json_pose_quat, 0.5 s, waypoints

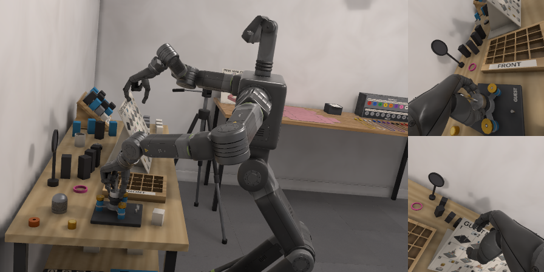R 483 -34 313, 0 0 -100, 100 3 0, 45, tips 15 17 124, 24 77 125, 7 77 126, -10 40 66, -21 40 59. L 412 379 86, 0 0 -100, -78 63 1, 33, tips 16 -23 124, 24 -71 125, 6 -71 124, -9 -40 58, -21 -40 53. Base. Camera 41 1668 690, 8 -96 -27, -98 -12 14
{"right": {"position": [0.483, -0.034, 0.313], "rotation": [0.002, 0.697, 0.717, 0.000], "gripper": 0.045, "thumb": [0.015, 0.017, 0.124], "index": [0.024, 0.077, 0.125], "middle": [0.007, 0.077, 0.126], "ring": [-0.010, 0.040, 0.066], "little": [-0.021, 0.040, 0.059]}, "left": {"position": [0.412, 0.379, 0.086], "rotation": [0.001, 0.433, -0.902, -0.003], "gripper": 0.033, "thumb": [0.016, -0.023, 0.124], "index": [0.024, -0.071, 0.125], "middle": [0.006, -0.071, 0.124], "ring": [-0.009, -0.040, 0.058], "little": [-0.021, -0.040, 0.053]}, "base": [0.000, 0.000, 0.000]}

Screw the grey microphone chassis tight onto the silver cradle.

{"right": {"position": [0.483, -0.033, 0.312], "thumb": [0.014, 0.017, 0.124], "ring": [-0.010, 0.040, 0.065]}, "left": {"position": [0.412, 0.377, 0.086], "rotation": [-0.003, -0.042, -0.999, 0.000], "gripper": 0.018, "thumb": [0.017, -0.047, 0.117], "index": [0.022, -0.060, 0.122], "middle": [0.006, -0.060, 0.121], "ring": [-0.010, -0.041, 0.057], "little": [-0.021, -0.041, 0.051]}}
